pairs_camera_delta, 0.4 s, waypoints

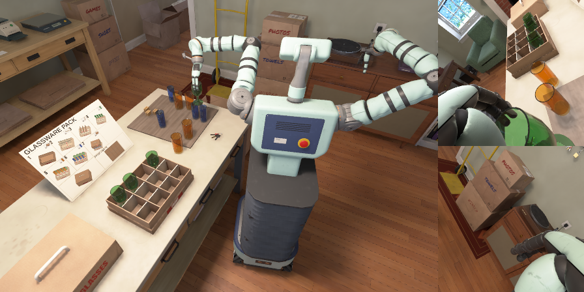R 718 -396 1241, 1 70 71, 17 -70 69, 81, tips 13 -10 103, 18 89 104, 3 90 105. L -123 -328 1342, 2 70 72, 1 -72 70, 49, tips 13 -8 104, 19 -69 105, 3 -69 105. Base. Camera 1768, -1 -70 -71

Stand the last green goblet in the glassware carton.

R: position x=+0 y=+0 z=+0 rotation rx=+0.1 ry=+0.0 rz=-0.1 | L: position x=-68 y=+92 z=-95 rotation rx=-0.5 ry=-6.9 rz=-6.5 grip=-15 thumb thumb_x=+1 thumb_y=-20 thumb_z=-3 index index_x=-1 index_y=+13 index_z=-2 middle middle_x=+0 middle_y=+7 middle_z=-2 | base forward=+0 left=+0 turn_left=+0.0
